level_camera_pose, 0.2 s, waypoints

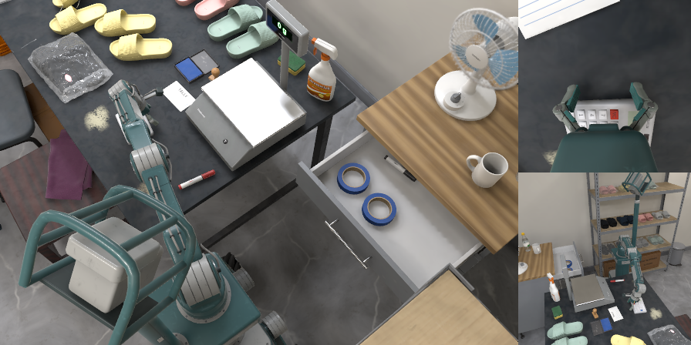R -408 1566 1058, 33 93 17, 44 1 -90, 70. Camera 1580, -1 89 46, 100 1 0
R398891515533593517544501410070

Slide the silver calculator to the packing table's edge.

R398891514
